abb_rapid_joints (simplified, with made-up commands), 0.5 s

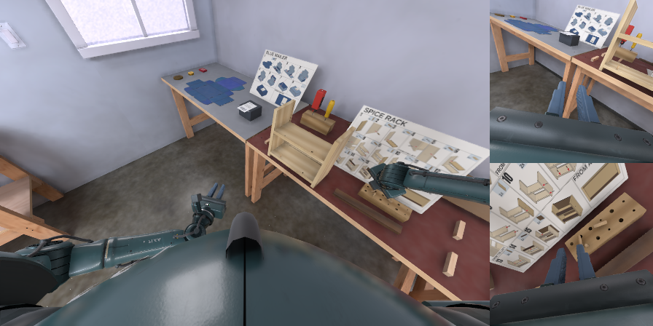R joints 76 71 -115 93 32 -54 -46, 469 -528 897, 41 -48 -77, -90 -32 -28, 19. L joints 26 38 -84 98 -60 -55 -69, 464 102 878, 95 -24 -19, -25 -97 0, 20. Torso joints 506. Base. Head 0 49. Camera 107 0 1431, 66 0 -75, 0 -100 0
T_ROB_R: MoveAbsJ [76.2,70.7,-115.3,93.4,31.7,-53.6,-46.2], v10, fine, tool0;
T_ROB_R: g_MoveTo 18.7;
T_ROB_L: MoveAbsJ [26.2,37.7,-84.1,98.3,-60.3,-54.6,-69.2], v10, fine, tool0;
T_ROB_L: g_MoveTo 19.8;
Set_torso [505.8];
Set_base [0.0,0.0,0.0];
Set_head [0.0,48.7];

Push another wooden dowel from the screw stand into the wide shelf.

T_ROB_R: MoveAbsJ [74.9,67.0,-123.3,87.7,20.5,-48.8,-58.2], v80, fine, tool0;
T_ROB_L: MoveAbsJ [26.3,37.7,-84.0,98.4,-60.2,-54.7,-69.3], v10, fine, tool0;
Set_base [0.3,-0.1,0.0];
Set_head [-0.1,48.6];
